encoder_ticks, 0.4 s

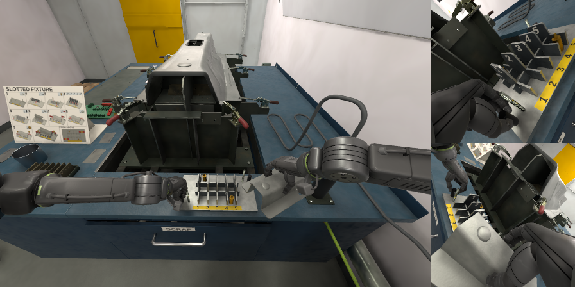R joints 117 68 -120 136 68 -51 46, 428 -180 937, 0 0 -100, 86 50 0, 48, tips 13 9 104, 19 70 105, 5 70 105, -8 36 47, -18 35 42. L joints 85 51 -112 123 34 -54 74, 466 125 803, 1 -1 -100, -94 35 -1, 8, tips 11 -28 104, 20 -47 105, 5 -50 105, -9 -36 47, -18 -35 43. Torso joints 653. Base. Head 0 40. Camera 139 -1 1333, 76 0 -65, 0 -100 0
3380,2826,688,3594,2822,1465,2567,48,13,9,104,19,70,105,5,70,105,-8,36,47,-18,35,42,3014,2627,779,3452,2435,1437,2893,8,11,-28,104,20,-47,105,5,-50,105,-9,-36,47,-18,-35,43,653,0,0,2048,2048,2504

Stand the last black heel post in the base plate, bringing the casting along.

3383,2826,689,3594,2826,1463,2566,34,17,54,86,18,46,100,5,46,98,-8,36,47,-18,35,43,3001,2622,779,3444,2422,1441,2898,0,12,-45,98,18,-40,102,5,-40,100,-9,-35,47,-18,-35,43,653,0,0,2048,2050,2504
